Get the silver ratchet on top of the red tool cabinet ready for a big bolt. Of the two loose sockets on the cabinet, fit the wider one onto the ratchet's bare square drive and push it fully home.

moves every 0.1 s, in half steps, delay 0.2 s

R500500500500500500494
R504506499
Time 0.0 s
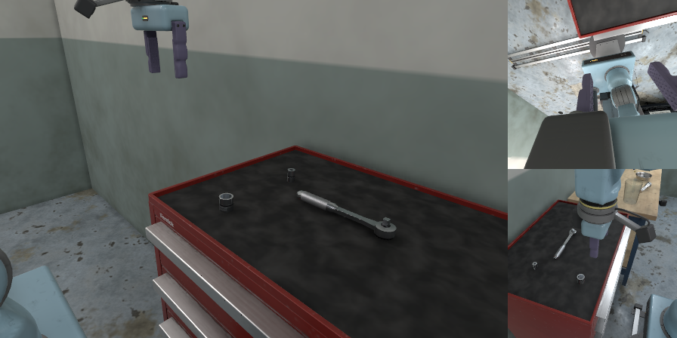C523 R456516396499600500568501426072e414458326

R510518500500500500490
R520536499
R533554499500500500493
R541566497
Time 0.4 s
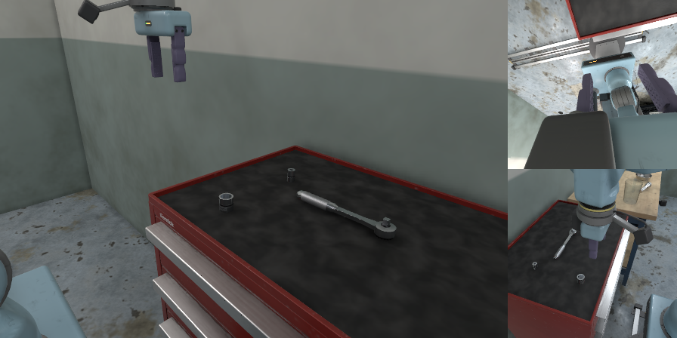C523 R457519396499600500568501426059e415458326

R547576498500500500493
R549582498
R549584496500500498496
R545582495
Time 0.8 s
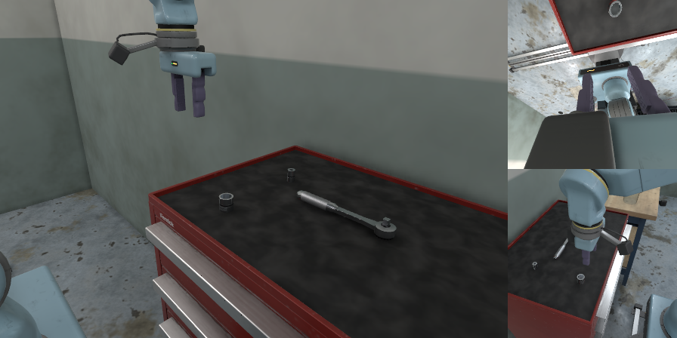C523 R467535396499600500568501427046e420459332

R543582497
R537582498
R529578499
R516562499
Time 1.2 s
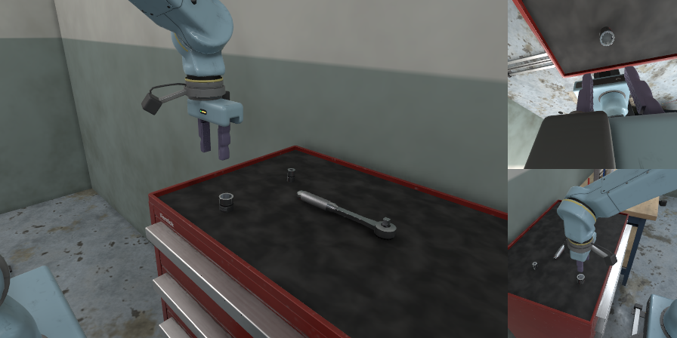C523 R477553395499600500568500426042e428461341

R508542499
R502522500
hold
R500500500
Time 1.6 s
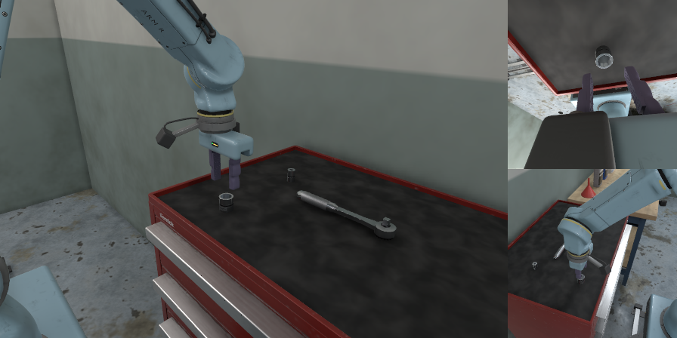C523 R480565395500600500568500426042e435464348

hold
hold
R500508500
R502518502
R504534503
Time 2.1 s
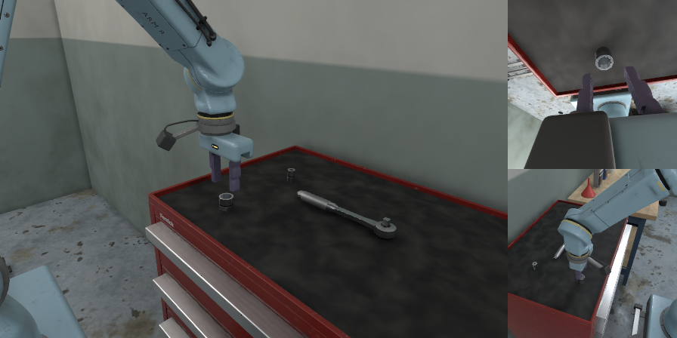C523 R480566395500600500568500426042e435465348

R502544500
R502540498
R502528498500500500492
R503514496
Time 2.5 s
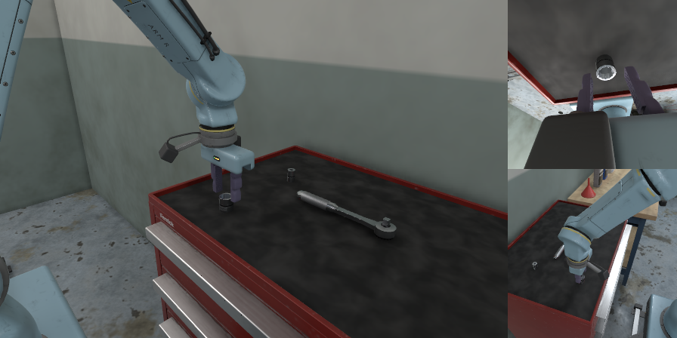C523 R481573395500600500568500426042e439466352

R503504494
hold
R502500498
R502500500500500500466
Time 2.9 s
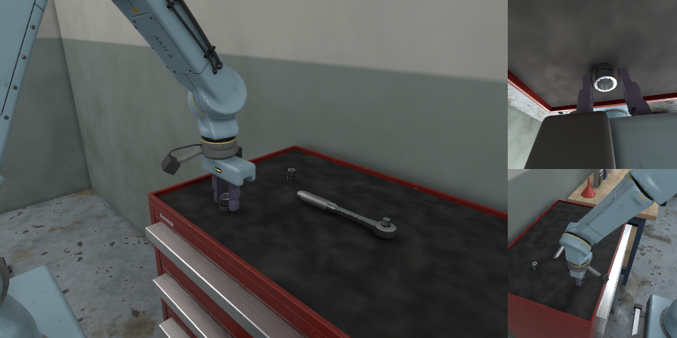C523 R481577395500600500568500426034e441468353

hold
hold
hold
hold
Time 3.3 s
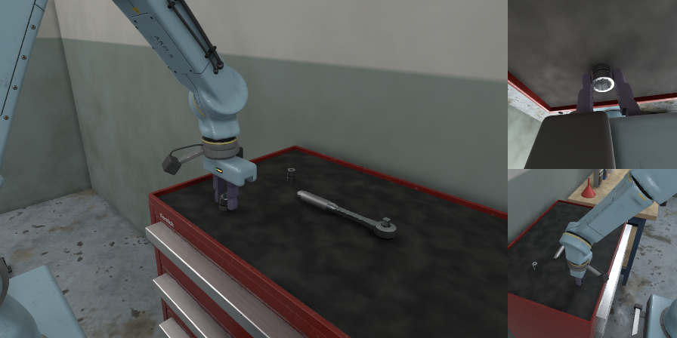C523 R482577394500600500568500426027e441468353

hold
hold
hold
R498488500
R500476498500498500500
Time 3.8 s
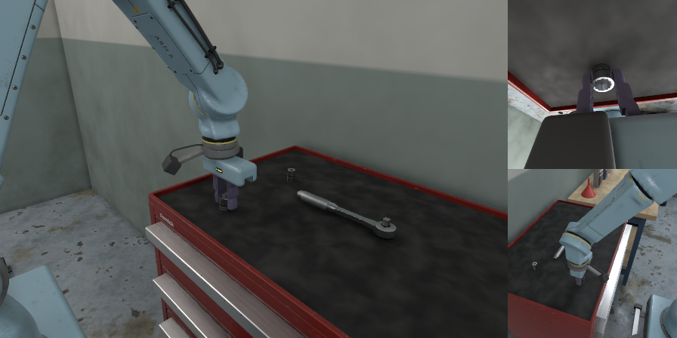C523 R482577394500600500568500426026e441468353

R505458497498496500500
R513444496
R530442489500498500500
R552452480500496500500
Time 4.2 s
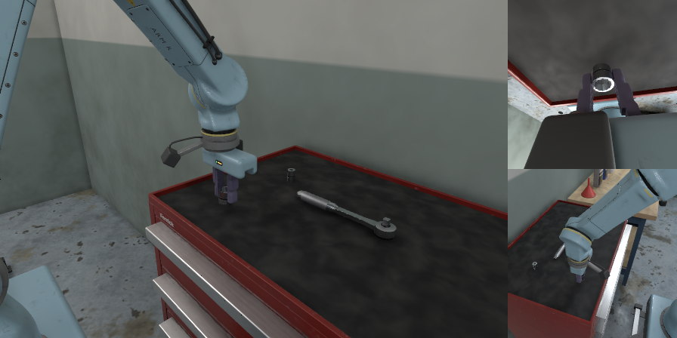C523 R482571394500600500569500427026e439466351

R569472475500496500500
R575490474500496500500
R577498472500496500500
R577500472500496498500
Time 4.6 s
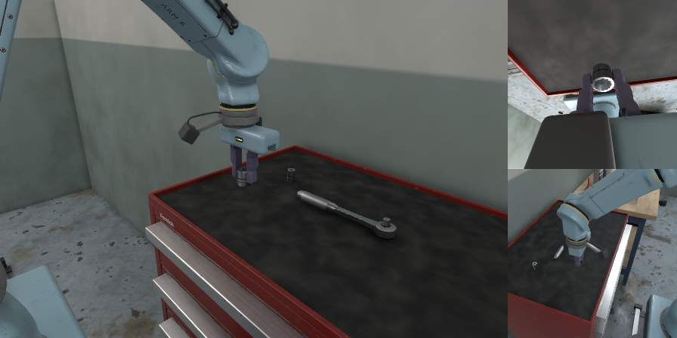C523 R492561390500600500571500429026e439465347

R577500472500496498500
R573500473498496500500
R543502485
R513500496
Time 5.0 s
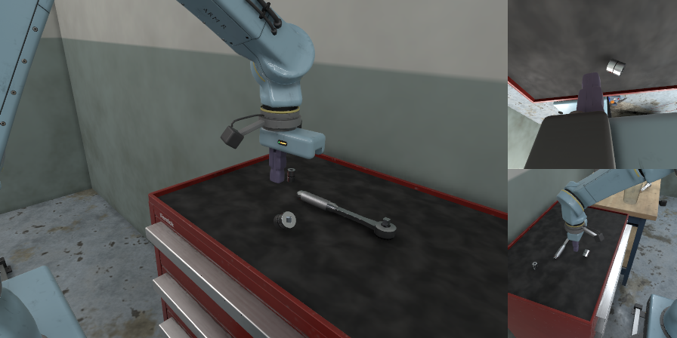C523 R509561385500600500573500431000e449469348

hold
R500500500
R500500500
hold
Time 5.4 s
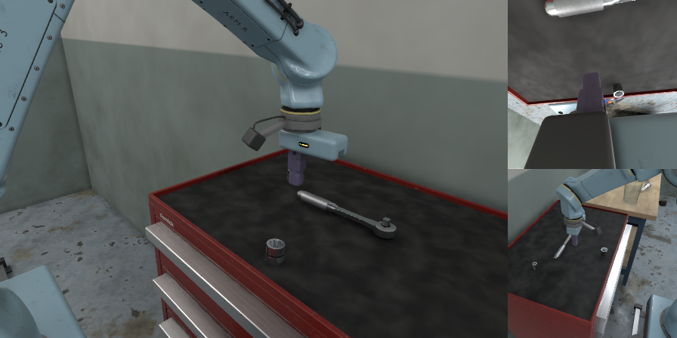C523 R515561383500600499574499432000e452470349

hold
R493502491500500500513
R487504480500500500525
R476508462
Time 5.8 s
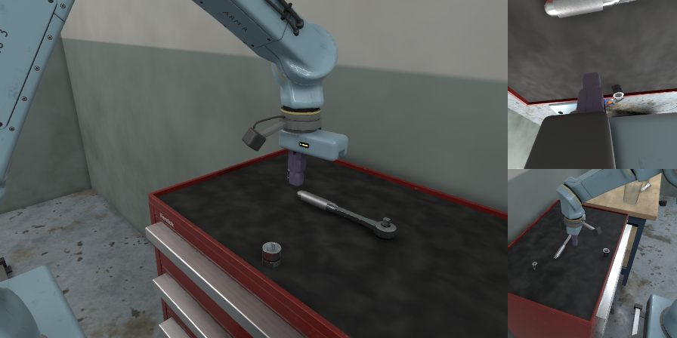C523 R515561383500600499573499432000e452470349

R466512446502500500529
R458512432
R455512428500500500506
R455514430
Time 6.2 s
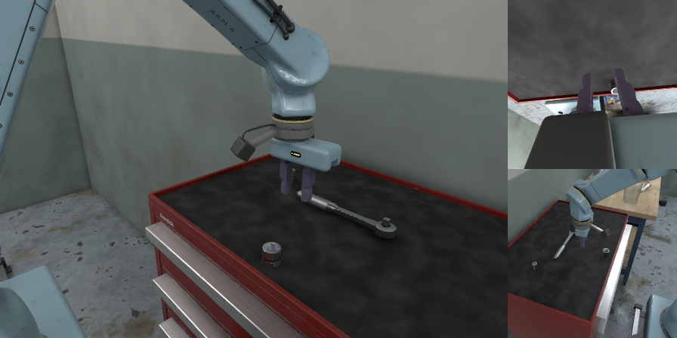C523 R510563375500600500574500432036e448468344

R459512439
R473508457
R484504473500500502500
R494502487
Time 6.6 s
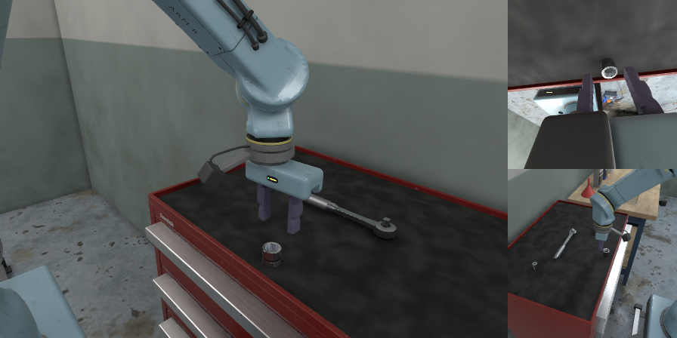C523 R501565360501600500574499432042e441464336

hold
hold
hold
hold
R500510500
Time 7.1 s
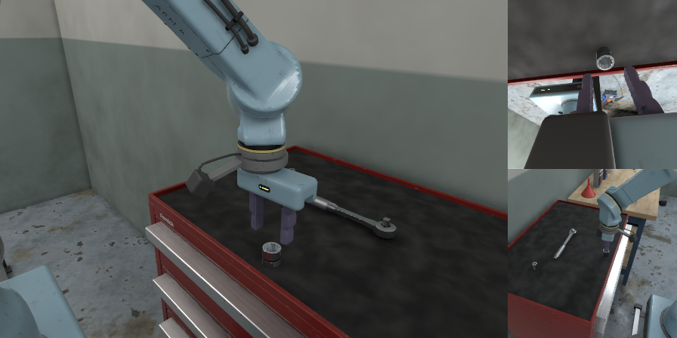C523 R499566356500600500574500432042e440463335

R502520500
R504532501
R504542501
R504540499
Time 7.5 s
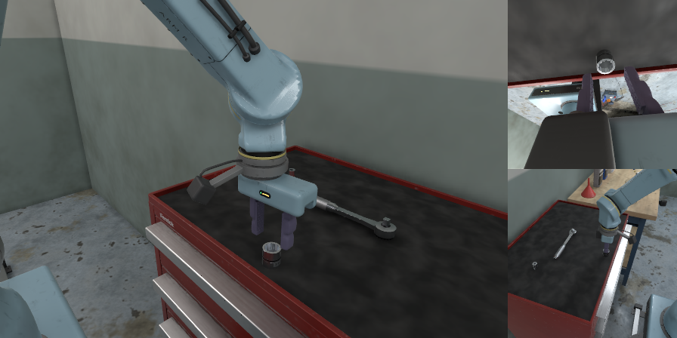C523 R500569356500600500574500432042e441463336

R503528496500500500492
R503514496
R505504495
hold
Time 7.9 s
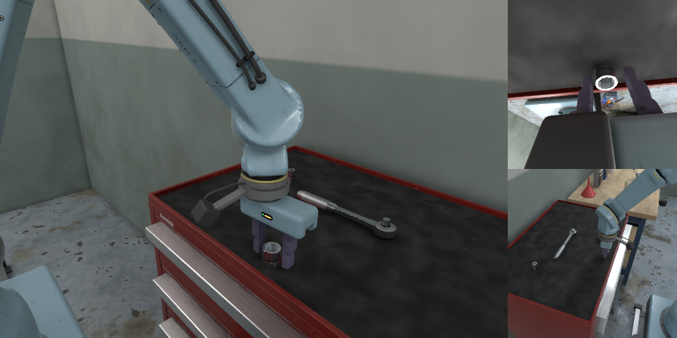C523 R500576356500600500574500432041e447466338

hold
R500500500500500498466
hold
hold
